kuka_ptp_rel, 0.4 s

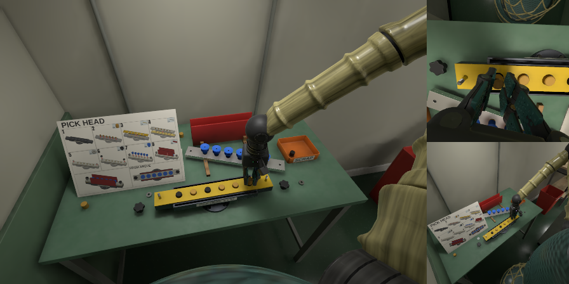R joints 143 48 10 135 93 43 -93, 500 -329 953, 0 0 -100, 44 90 0, 18. Torso joints 723. Base. Head -22 44. Camera 126 -31 1575, 67 -27 -70, -38 -93 0

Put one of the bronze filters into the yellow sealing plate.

PTP_REL {A1 -1.09, A2 -0.14, A3 0.01, A4 -0.21, A5 -1.09, A6 -0.59, A7 0.74}
GRIP(0.0)
